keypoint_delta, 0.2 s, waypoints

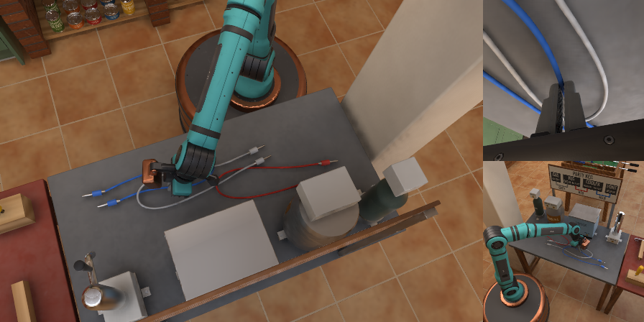R -127 1126 345, -34 94 -2, 7 0 -100, 5. Camera 1161, 6 93 35, 100 -7 0

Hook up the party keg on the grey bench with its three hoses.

R548498522499499491501499500
